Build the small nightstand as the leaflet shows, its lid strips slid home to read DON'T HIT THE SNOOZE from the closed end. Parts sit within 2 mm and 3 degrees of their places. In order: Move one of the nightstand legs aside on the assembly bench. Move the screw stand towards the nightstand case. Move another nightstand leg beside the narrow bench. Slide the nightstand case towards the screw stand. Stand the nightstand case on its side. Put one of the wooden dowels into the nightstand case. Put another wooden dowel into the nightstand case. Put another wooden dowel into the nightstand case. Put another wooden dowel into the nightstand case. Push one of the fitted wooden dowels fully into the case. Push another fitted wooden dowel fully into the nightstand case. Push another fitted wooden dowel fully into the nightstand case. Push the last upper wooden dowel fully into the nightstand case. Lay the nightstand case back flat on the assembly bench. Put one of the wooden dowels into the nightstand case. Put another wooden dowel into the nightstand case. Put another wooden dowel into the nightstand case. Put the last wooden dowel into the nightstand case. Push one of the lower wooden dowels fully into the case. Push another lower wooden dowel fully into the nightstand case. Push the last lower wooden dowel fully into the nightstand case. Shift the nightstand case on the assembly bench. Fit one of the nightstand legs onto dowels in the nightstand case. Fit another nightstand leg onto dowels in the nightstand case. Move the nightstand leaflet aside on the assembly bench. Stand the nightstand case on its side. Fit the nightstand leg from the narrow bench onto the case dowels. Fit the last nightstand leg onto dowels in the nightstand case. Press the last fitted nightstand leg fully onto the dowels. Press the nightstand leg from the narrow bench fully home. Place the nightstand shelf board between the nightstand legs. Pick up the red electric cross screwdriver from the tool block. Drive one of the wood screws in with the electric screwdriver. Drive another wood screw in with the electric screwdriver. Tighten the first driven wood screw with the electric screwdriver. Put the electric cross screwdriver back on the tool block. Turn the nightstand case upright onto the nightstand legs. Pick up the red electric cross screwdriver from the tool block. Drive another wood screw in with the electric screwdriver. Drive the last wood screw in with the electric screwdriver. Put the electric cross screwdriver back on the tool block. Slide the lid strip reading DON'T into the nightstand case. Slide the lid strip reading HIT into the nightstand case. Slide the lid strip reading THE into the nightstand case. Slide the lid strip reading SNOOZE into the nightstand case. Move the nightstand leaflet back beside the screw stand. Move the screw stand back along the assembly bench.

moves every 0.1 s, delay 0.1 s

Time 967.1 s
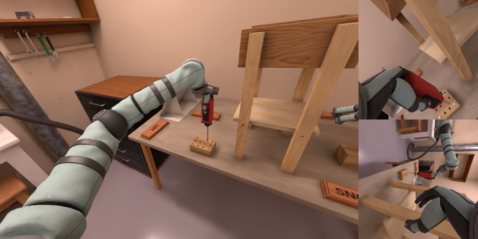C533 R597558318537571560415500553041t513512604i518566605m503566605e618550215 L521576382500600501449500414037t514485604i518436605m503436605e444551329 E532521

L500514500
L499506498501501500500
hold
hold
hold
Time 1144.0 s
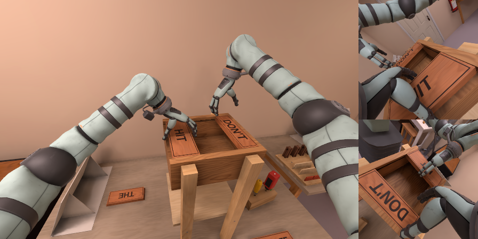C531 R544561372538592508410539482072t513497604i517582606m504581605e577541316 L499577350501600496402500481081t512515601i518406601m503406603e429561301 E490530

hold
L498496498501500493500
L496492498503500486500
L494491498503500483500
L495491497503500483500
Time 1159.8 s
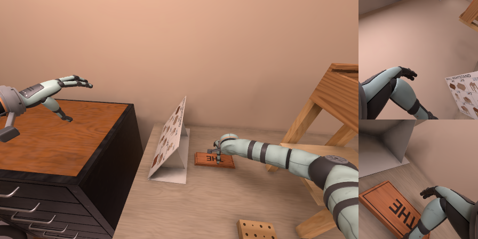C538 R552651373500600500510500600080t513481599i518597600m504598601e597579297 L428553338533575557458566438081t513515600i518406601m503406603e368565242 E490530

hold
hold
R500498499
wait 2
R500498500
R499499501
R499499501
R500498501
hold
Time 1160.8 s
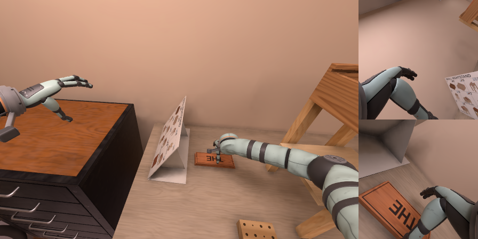C538 R552651374500600500510500600080t513481599i518597600m504598601e596579298 L428553338533575557458566438081t513515600i518406601m503406603e368565242 E490530

hold
hold
R500499499
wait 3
R500511499
R500524499
R501525499
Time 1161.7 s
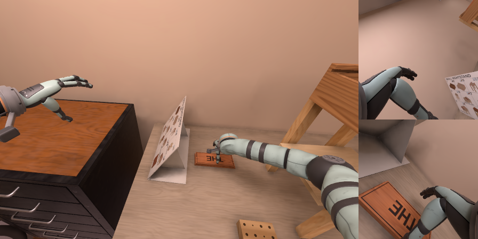C537 R552653374500600500510500600080t513481599i518597600m504598601e595580298 L428553338533575557458566438081t513515600i518406601m503406603e368565242 E490530

R500520499
R500515498
R501511498
R500505499
hold
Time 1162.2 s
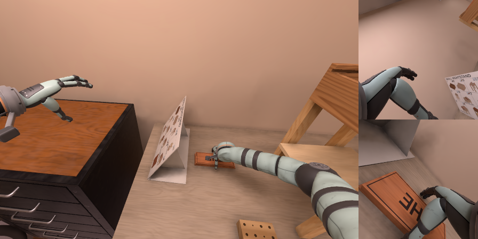C538 R552664374500600500510500600080t513481599i518597600m504598601e591587297 L428553338533575557458566438081t513515600i518406601m503406603e368565242 E490530

hold
Rt500503502i500496502m500498502
Rt500505503i500494503m500495503
Ri500495503
Rt500504502i500496503m500494503
Rt500505502i500495502m500495502
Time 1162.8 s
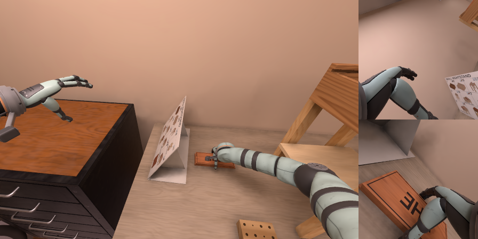C538 R552664374500600500510500600080t513485601i518592602m504594603e591587297 L428553338533575557458566438081t513515600i518406601m503406603e368565242 E490530

Rt500506502i500494502m500495501
Rt500505502i500495501m500495500
Ri500501499m500494500
Rt500498499m500494500
Rm500494500
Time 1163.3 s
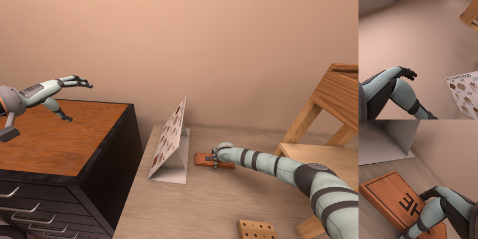C538 R552664374500600500510500600080t512489603i517585606m504585605e591587297 L428553338533575557458566438081t513515600i518406601m503406603e368565242 E490530

Rm500494500
Rm500494500
Rm500495500
Rt500501500i500502499m500499500
Rt500511503i500496501m500497500
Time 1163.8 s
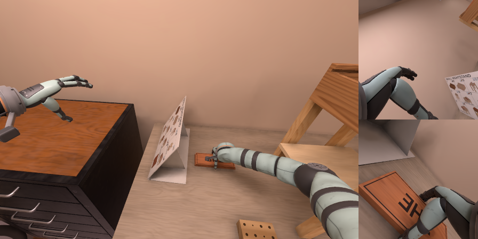C538 R552664374500600500510500600080t513487602i517584606m504577605e591587297 L428553338533575557458566438081t513515600i518406601m503406603e368565242 E490530

Rt500520504i500490502m500494500
Rt501526504i500487502m500491500
hold
Rt501529504i500484500m500487499
hold
Ri500487500
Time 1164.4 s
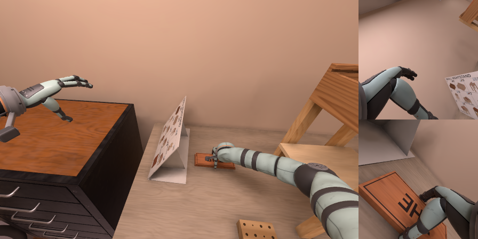C537 R552664374500600500510500600075t513490603i518579607m504577605e591587298 L428553338533575557458566438081t513515600i518406601m503406603e368565242 E490530

R501498499
R501493499m500485498
R500485500
R500474500
R500465500499499500500
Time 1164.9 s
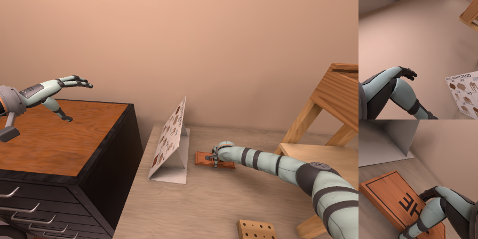C538 R552662374501600500510500600074t513491604i518578606m504578606e592586297 L428553338533575557458566438081t513515600i518406601m503406603e368565242 E490530

R502462505494495498500e501474510
R503463511490491496500
R502463513488488496500
R501463510488486497500
R499461507490485499500
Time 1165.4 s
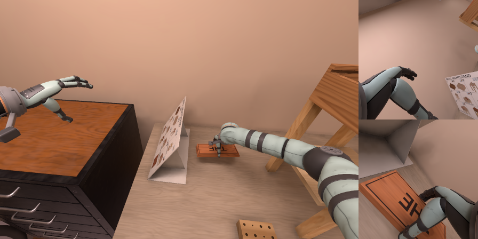C537 R553644378506599487498513599074t513491604i518578606m504578606e593574302 L428553338533575557458566438081t513515600i518406601m503406603e368565242 E490530

R497460505491485500500
R495460502492485500500t499527503
R493462500493484501500
R491463499494484501500
R489464497495484502500
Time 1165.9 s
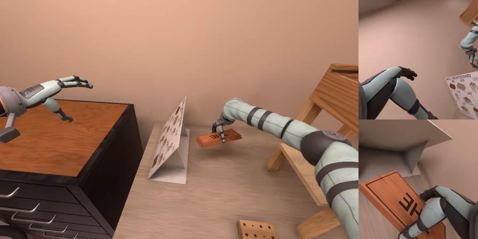C537 R551623380512596474470529591074t513491604i518578606m504578606e589564306 L428553338533575557458566438081t513515600i518406601m503406603e368565242 E490530

R487465495495483503500
R485467494496483503500
R482468492497484503500
R480469491498484504500
R479471490499483505500
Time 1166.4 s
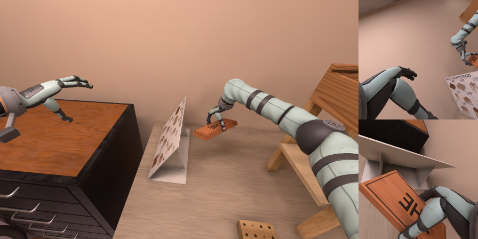C537 R543606377516594471442533574074t513491604i518578606m504578606e584558309 L428553338533575557458566438081t513515600i518406601m503406603e368565242 E490530

R477472490499483505500
R476473489500483505500
R475474488501484505500
R473476487501484505500t498526503
R471477487502484506500
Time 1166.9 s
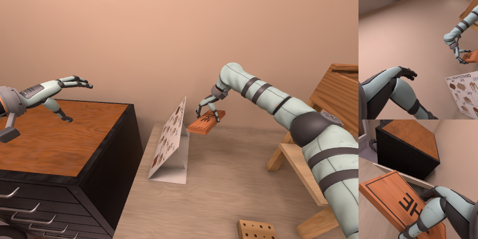C537 R530591373516596476418527551074t513491604i518578606m504578606e580554310 L428553338533575557458566438081t513515600i518406601m503406603e368565242 E490530

R471477486502484506500
R470479485503484506500
R468480486503484506500
R467481485503484506500e482494504
R467481485504484506500
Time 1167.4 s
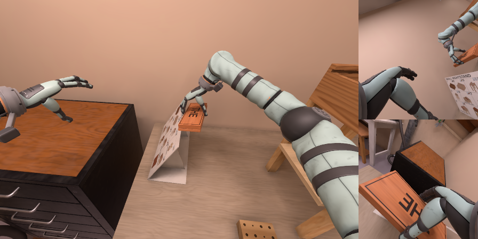C537 R511580365512598486403514521074t512491604i518578606m504578606e571551313 L428553338533575557458566438081t513515600i518406601m503406603e368565242 E490530

R466482484505484506500
R465483484505484506500t501526503i499487500
R466485484505485506500
R471488486505488505500
R478490489504491504500
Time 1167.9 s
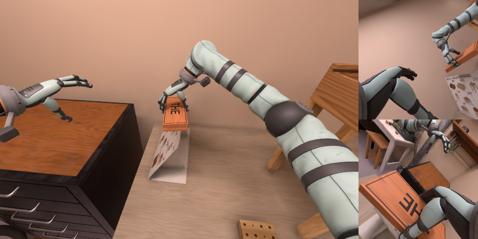C538 R492571358503600497400503492074t513491604i517578606m504578606e561549314 L429553338533575557458566438081t513515600i518406601m503406603e368565242 E490530

R489494493502495503500
R498497497
hold
hold
Rt499525503i500487501
